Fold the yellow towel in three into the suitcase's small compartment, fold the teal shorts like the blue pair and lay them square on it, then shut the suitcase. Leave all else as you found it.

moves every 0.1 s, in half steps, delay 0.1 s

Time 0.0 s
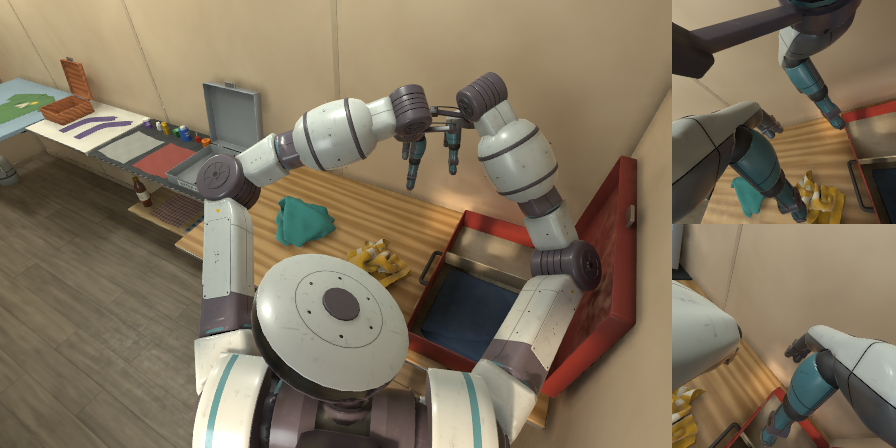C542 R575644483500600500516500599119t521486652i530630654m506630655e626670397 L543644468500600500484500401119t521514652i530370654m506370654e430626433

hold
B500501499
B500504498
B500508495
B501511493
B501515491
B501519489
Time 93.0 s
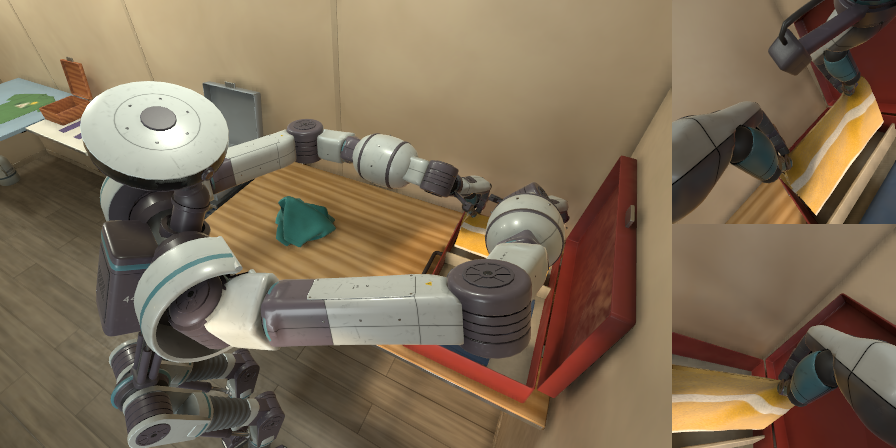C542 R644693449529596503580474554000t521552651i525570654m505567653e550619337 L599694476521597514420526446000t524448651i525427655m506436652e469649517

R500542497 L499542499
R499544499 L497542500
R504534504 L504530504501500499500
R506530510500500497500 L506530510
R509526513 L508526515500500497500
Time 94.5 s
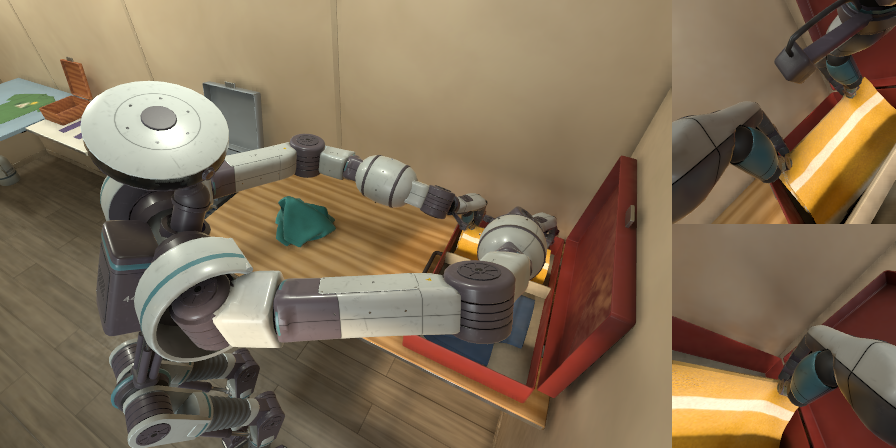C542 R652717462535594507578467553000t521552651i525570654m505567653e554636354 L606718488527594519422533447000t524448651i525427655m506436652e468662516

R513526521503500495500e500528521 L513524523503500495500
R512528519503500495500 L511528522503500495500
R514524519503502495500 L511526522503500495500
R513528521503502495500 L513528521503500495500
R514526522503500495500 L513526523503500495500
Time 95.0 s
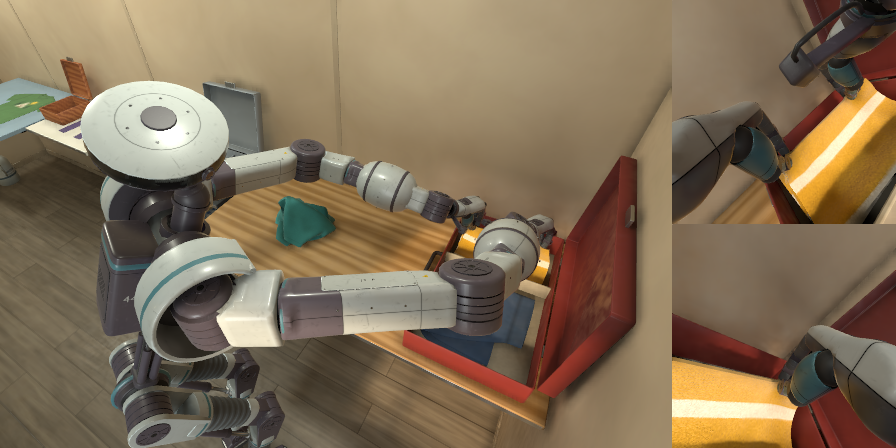C542 R655724468539592510577462551000t521552651i525570654m505567653e554644361 L610725494531593521423538448000t524448651i525427655m506436652e468667515

R513526521503500495500 L513526523503500495500
R513526521502500493500 L511526522503500495500e500512494
R512526516503500495500 L510526518503500495500e502510493
R509524513503500495500 L509522516
R509522513 L506522513503500497500
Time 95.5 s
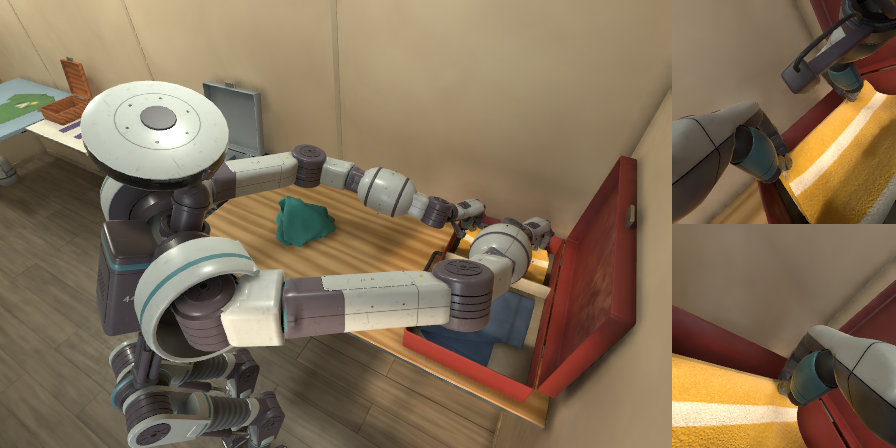C542 R659732474543590512575457550000t521552651i525570654m505567653e553652367 L614733500535591524425542450000t524448651i525427655m506436652e468670513

R509524513502500496500 L506522513502500496500
R509522513 L506524513502500496500
R508524512503500497500 L508522515
L505512509
hold
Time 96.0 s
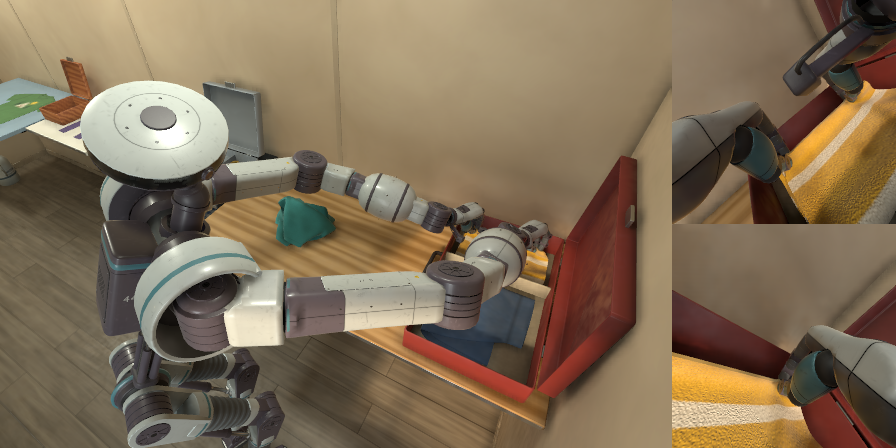C542 R661737478544589514574455550000t521552651i525570654m505567653e551659372 L616738504537589525426545450000t524448651i525427655m506436652e468674511

R501498499
R500500500499500499500
hold
L500502503
R500502500 L497504503
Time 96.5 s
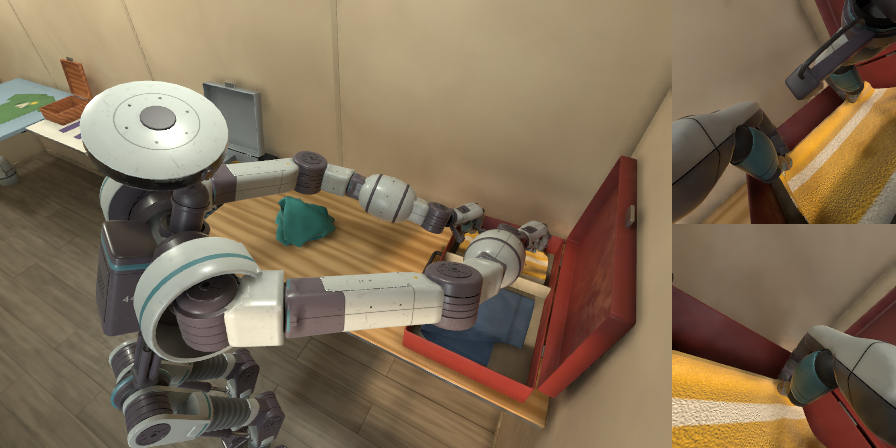C542 R661737478545588513574455550000t521552651i525570654m505567653e551659372 L616738504537589525426545450000t524448651i525427655m506436652e468674511

R496504501 L496504504
R494504502 L494504505
R497502503 Lt502470486
Rt504522491i504481493m501494497 L496500501t501479491i503522491m500503498
R499500499t502506498i504491497m501499499 Lt498495498i503512496m500497501
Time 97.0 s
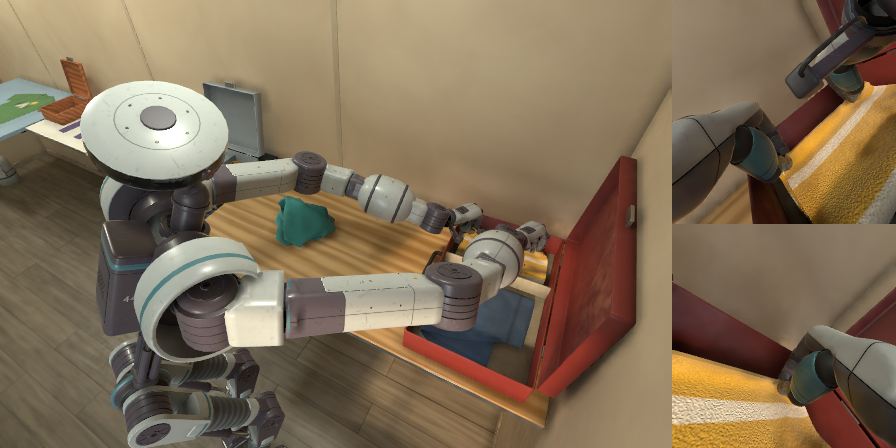C542 R660738478545588514574455550000t521552651i525570654m505567653e551660372 L615739504537589525426545450000t524448651i525427655m506436652e468674512

R499498496t500491502i503503500m500506501e503490497 L499498499t497509501i504499499m500490502
R499494496t498493502i501500500m500504501 L499496496501500499500t496508502i503502499m500493502
R499492499t498489501i501504500m500506501 L497492497t496511502i502498500m500491502
R497494497t499490500i501506500m500507500 L497492497t498511501i501494500m500493501e503486503
R497496497t500492500i500508500m500507500 L499494496t500507500i500493500m500494500e501490501
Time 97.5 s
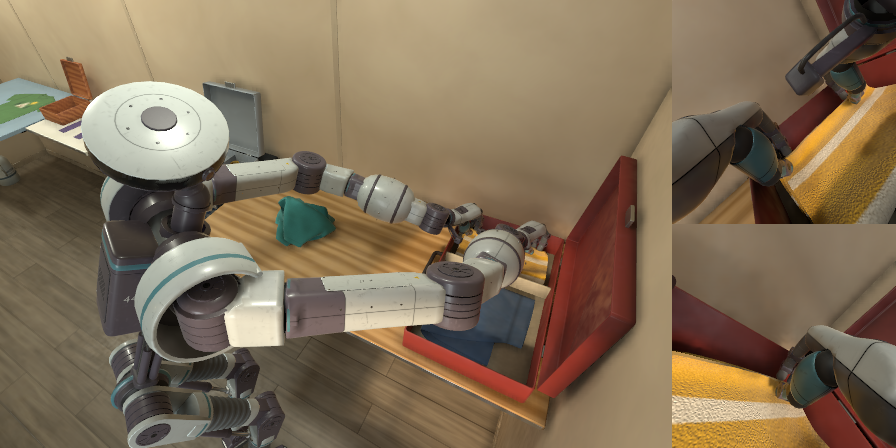C542 R660737478545588514574455550010t521542653i530573654m506574654e552658371 L614738504538589526426546450013t521459653i530427655m506425654e467673513

R499496499i500505500 L500494497
R499496499 L499496499
R499492499 L499492499
hold
hold
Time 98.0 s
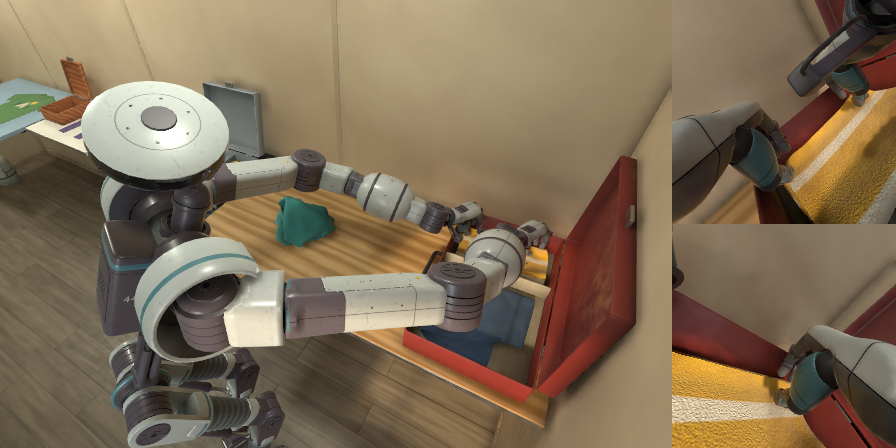C542 R659735477545588513574455550022t521536653i530579654m506579654e552657370 L614736503538589526426546450023t521463653i530421654m506421654e467673513

hold
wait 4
L500500497
hold
L500500500
hold
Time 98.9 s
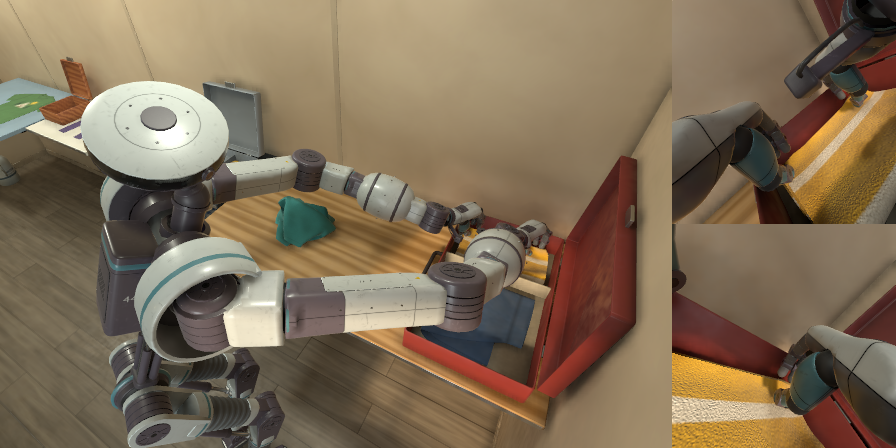C542 R659735477545588513574455550022t521536653i530579654m506579654e552657370 L614736503538589526426546450023t521464653i530421654m506421654e467673513

R499494499 L500494500
R497484497 L499484496
R498476494 L498476494
R498476494 L495474494
R496478493 L496476496
R498478494 L497476497e502482506
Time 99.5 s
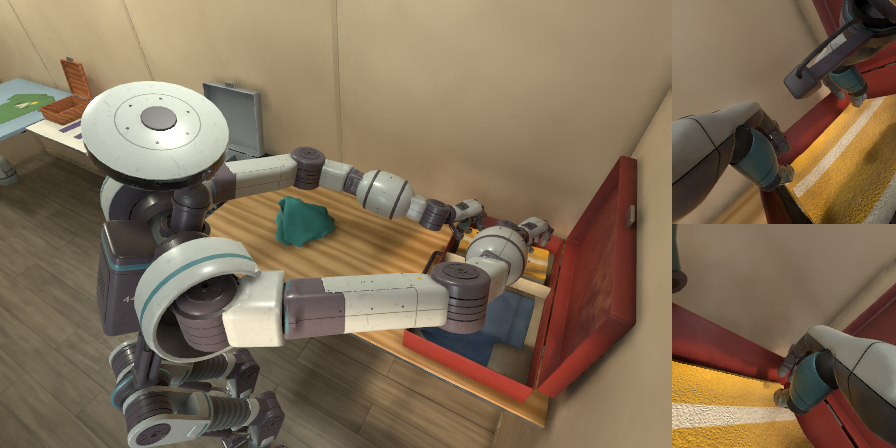C542 R658730476545588513574455550022t521536653i530579654m506579654e553653366 L613730501538589526426546450023t521464653i530421654m506421654e467671515

R496470493 L495470494e500478508
R489460491500500503500 L489460491499500501500e496476514
R487452488 L487454488e495474515
R487450488499500501500 L485450486499500501500
R485450489 L487450488498500504500
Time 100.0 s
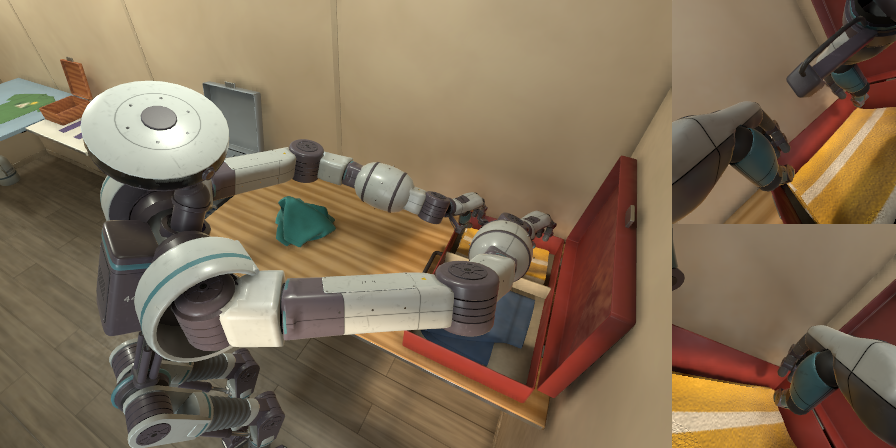C542 R656719473545589513574455550022t521536653i530579654m506579654e554645360 L610719499537589525426545450023t521464653i530421654m506421654e466664518

R487452488498500504500e501456477 L485454489
R487454488e500454479 L487454488
R487452488 L487450488499500501500
R489462491499500501500 L489460491e497476508
R495482494 L495484494e500484503
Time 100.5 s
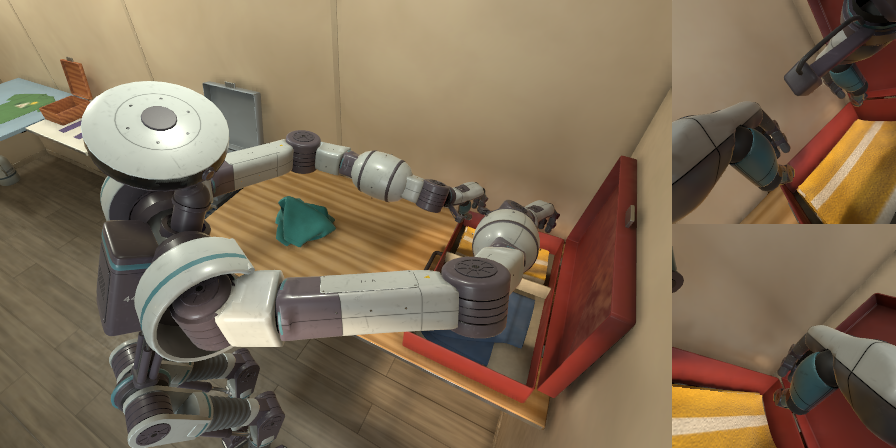C542 R652707470543589512575457550022t521536653i530579654m506579654e554635354 L607708496536590524425543449023t521464653i530421654m506421654e464658522

L500498500
R501504501
hold
hold
hold
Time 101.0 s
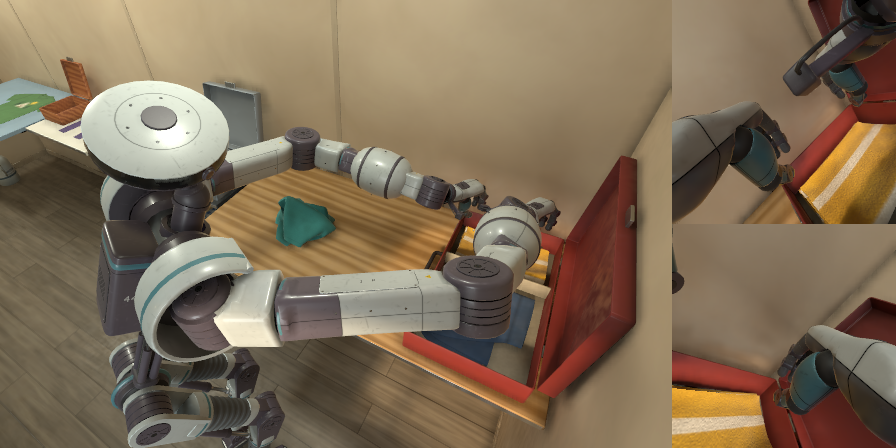C542 R652706470543590512575457551022t521536653i530579654m506579654e554635353 L607707496535590524425543449023t521464653i530421654m506421654e464657522

R499498499 L499498501
hold
L500500500
hold
hold
hold
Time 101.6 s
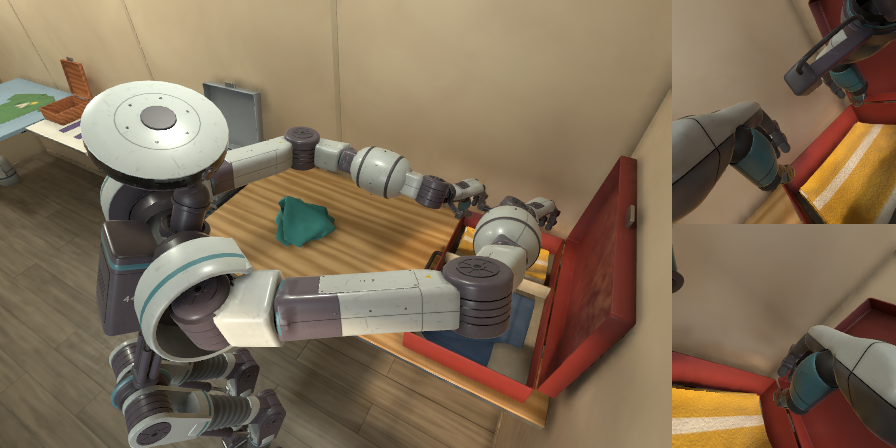C542 R652706469543590512575457551022t521536653i530579654m506579654e554635353 L606707496535590524425543449023t521464653i530421654m506421654e464657522

B495498508
B487494523
R497496500 B477490539
L494492500500500500500 B469486552
B463483561
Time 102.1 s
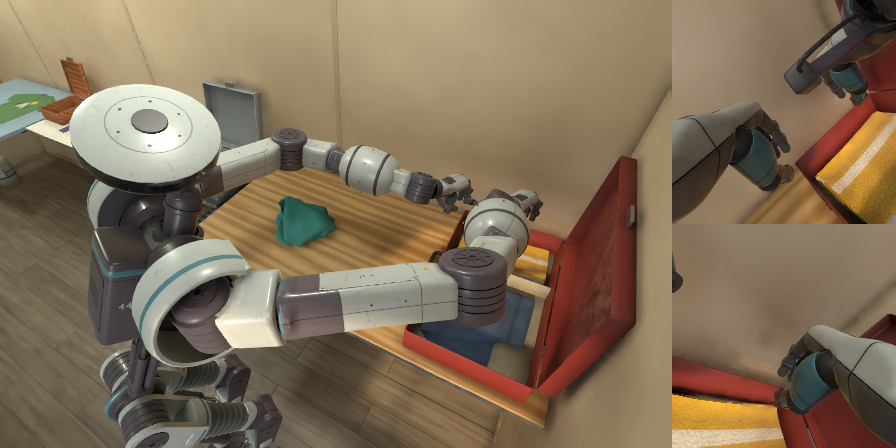C542 R633706493541590517568458560022t521536653i530579654m506579654e552635362 L585707513531591528432542440023t521464653i530421654m506421654e445657520

R496494498500500500500 B460482567
R500500497 B460481569
B462481567
B465483560
B471487550
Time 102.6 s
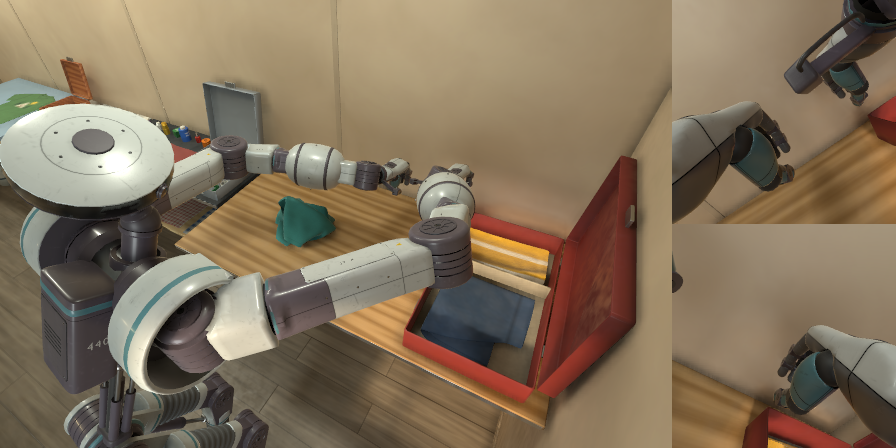C542 R590706528535590527551458575022t521536653i530579654m506579654e542634383 L538706536524591535449542425023t521464653i530421654m506421654e400657509

B479491537
B488494521
hold
hold
hold
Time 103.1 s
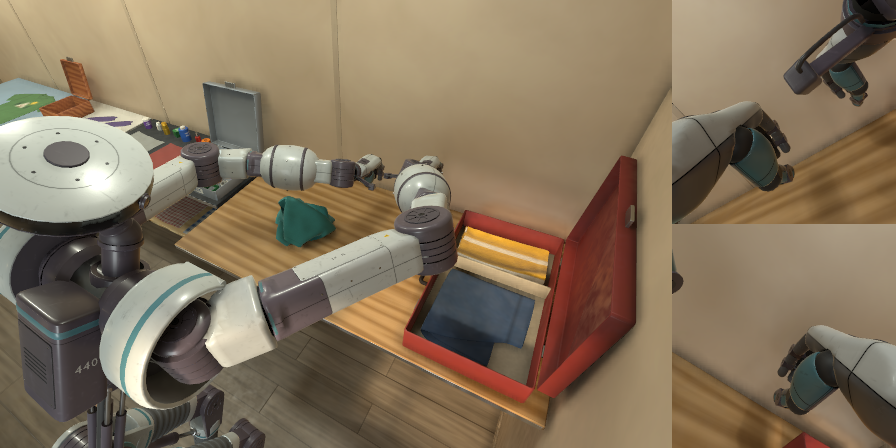C542 R580706535534590528547458577022t521536653i530579654m506579654e539634388 L528706540522591536453542423023t521464653i530421654m506421654e388657504

hold
hold
hold
hold
hold
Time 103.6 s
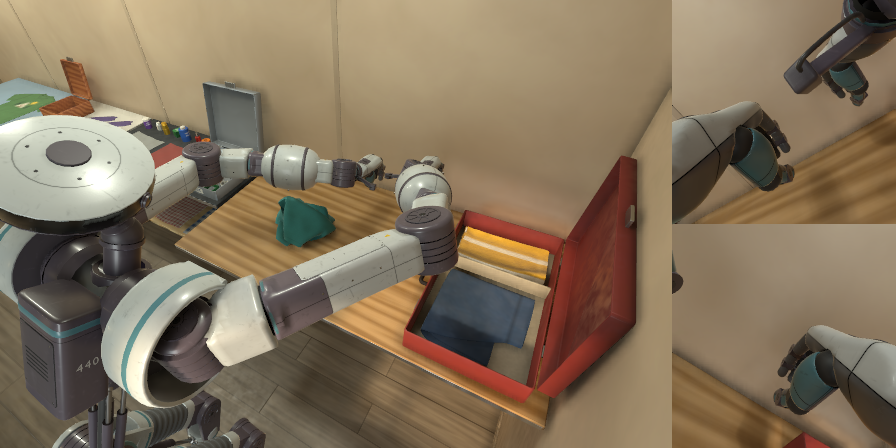C542 R579705535534590529547458577022t521536653i530579654m506579654e539634388 L527706540522591536453542423023t521464653i530421654m506421654e388657504

hold
hold
R475492499498500504500i500501500m500501500 L467492511497500503500m500499500
R449486497495498507500t500499500 L436484522493500504500t500501500i500499500
R439480498494498508500m500501500 L422480529491500505500e427480530
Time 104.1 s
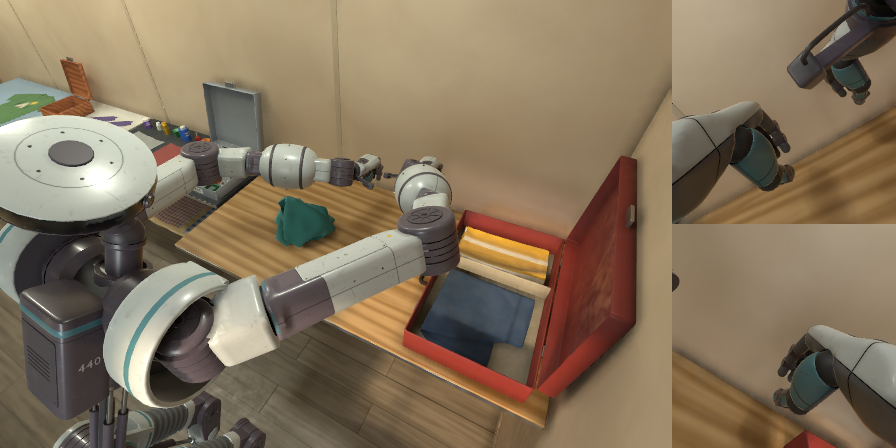C542 R573704534530591527548461579024t521536653i530580654m506580654e539633388 L519705542520592533452539421024t521464653i530420654m506420654e381656507

R439482498494498511500t500498500i500501500m500501500 L420482528491500505500t500502500i500499500m500499500e430478527
R441484497494498511500t500499500 L425482527491500505500i500499500e431480524
R444488497492498509500t500499500i500501500m500501500 L426486525490500506500i500499500m500498500e431482522
R444486497492498509500i500501500m500501500 L428482527491500505500i500499500m500499500e431480519
R442484498494498511500t500499500i500502500m500501500 L425484530491500505500t500501500i500499500m500499500e431482516
